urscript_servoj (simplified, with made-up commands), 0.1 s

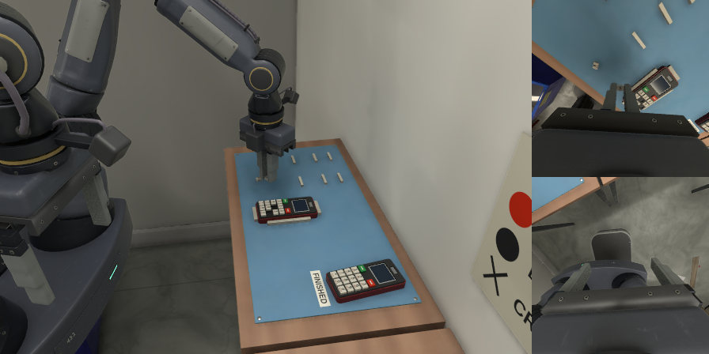R joints -15 -2 21 114 -16 80 41, 285 -120 218, 0 0 -100, 0 -100 0, 110. L joints -4 22 -15 105 -18 51 58, 431 298 54, 0 0 -100, 84 -54 0, 13. Torso joints 523. Base. Camera 559 -406 533, -15 81 -56, 99 17 -3
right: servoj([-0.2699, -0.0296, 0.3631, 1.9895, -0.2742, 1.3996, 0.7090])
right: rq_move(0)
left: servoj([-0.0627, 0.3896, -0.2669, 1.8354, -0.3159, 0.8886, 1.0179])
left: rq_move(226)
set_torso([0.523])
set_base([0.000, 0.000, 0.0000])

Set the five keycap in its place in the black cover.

right: servoj([-0.2701, -0.0306, 0.3633, 1.9888, -0.2736, 1.4010, 0.7087])
left: servoj([-0.0421, 0.4325, -0.1281, 1.8206, -0.3805, 0.9018, 0.7515])
left: rq_move(236)
